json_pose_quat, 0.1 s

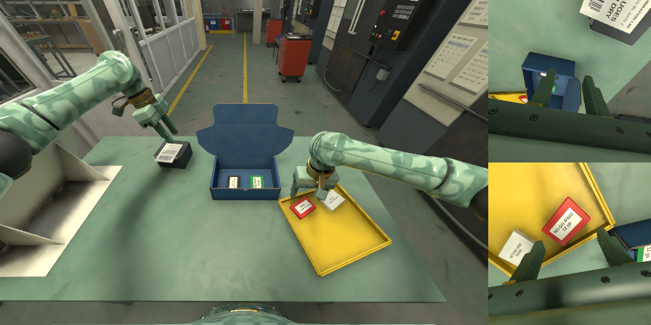R 434 -206 82, 0 0 -100, 4 100 0, 77. L 594 248 212, 0 -32 -95, 100 -1 0, 40. Base. Head 0 46. Camera 138 0 549, 69 0 -72, 0 -100 0
{"right": {"position": [0.434, -0.206, 0.082], "rotation": [0.002, -0.020, -1.000, 0.000], "gripper": 0.077}, "left": {"position": [0.594, 0.248, 0.212], "rotation": [0.115, 0.702, 0.694, -0.114], "gripper": 0.040}, "base": [0.000, 0.000, 0.000], "head": [-0.001, 0.803]}

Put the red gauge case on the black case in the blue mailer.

{"right": {"position": [0.433, -0.206, 0.083], "rotation": [-0.002, -0.098, -0.995, 0.000], "gripper": 0.074}, "head": [0.001, 0.803]}
